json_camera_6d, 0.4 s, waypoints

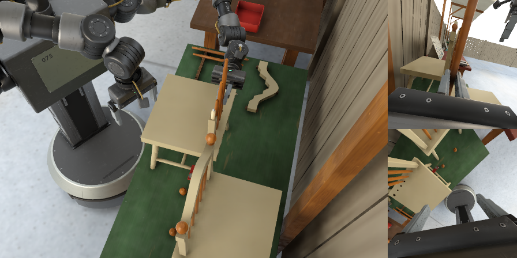R -161 -57 1011, -1 51 86, -75 57 -34, 110. L 91 -97 1191, -28 82 -49, -96 -25 14, 13. Base. Camera 1375, 1 -51 -86
{"right": {"position": [-0.161, -0.057, 1.011], "rotation": [0.665, 0.645, -0.377, -0.747, 0.569, -0.344], "gripper": 0.110}, "left": {"position": [0.091, -0.097, 1.191], "rotation": [0.003, -0.510, -0.860, -0.959, -0.246, 0.142], "gripper": 0.013}, "base": [0.000, 0.000, 0.000]}

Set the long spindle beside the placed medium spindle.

{"right": {"position": [-0.160, -0.058, 1.011], "rotation": [0.665, 0.645, -0.376, -0.747, 0.569, -0.344], "gripper": 0.110}, "left": {"position": [0.089, -0.096, 1.193], "rotation": [0.004, -0.508, -0.861, -0.959, -0.247, 0.141], "gripper": 0.000}, "base": [0.000, 0.000, 0.001]}
